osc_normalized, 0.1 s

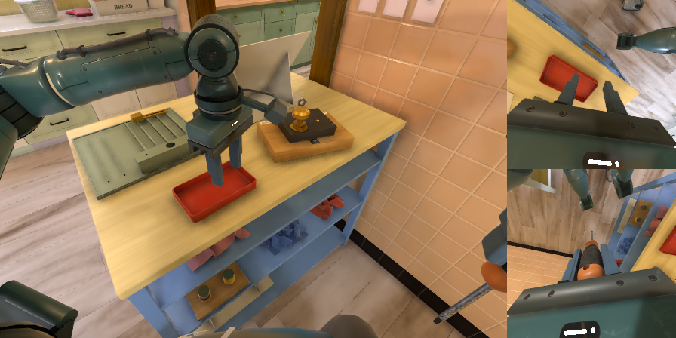R 259 -136 307, -1 0 -100, 12 99 0, 33. L 402 183 173, 1 0 -100, -98 20 -1, 46. Base. Head 19 42. Camera 108 28 471, 70 25 -67, 33 -94 0

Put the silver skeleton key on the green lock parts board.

[0.000, 0.000, 0.000, 0.000, 0.000, 0.000, 1.00, 0.000, 0.000, 0.000, 0.000, 0.000, 0.000, 0.17, 0.114, -0.110, 0.061, 0.000, 0.000]
